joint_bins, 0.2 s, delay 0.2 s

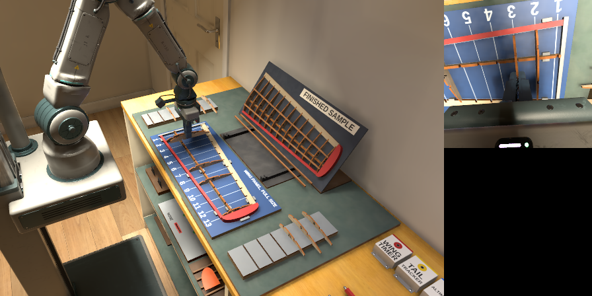R joints -15 24 -13 130 10 27 -6, 437 22 66, 0 -1 -100, 1 100 -1, 2. Torso joints 540. Base. Camera 66 -926 801, 37 69 -62, 89 -46 2

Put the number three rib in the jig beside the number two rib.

128 128 128 128 128 128 128 0 128 128 128 128
